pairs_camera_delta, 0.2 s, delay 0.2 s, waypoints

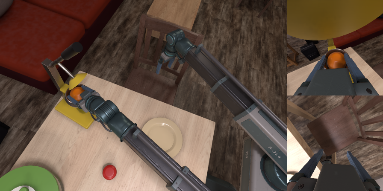R 116 -155 1016, -12 46 88, 80 -47 36, 80. L -286 -12 759, -68 -29 67, 67 -61 41, 60. Camera 1648, 12 -47 -88

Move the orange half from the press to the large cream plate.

R: position x=+0 y=+1 z=+0 rotation rx=-0.3 ry=+0.2 rz=-0.5 | L: position x=-1 y=+1 z=-1 rotation rx=-0.1 ry=-0.8 rz=+0.4 grip=-1
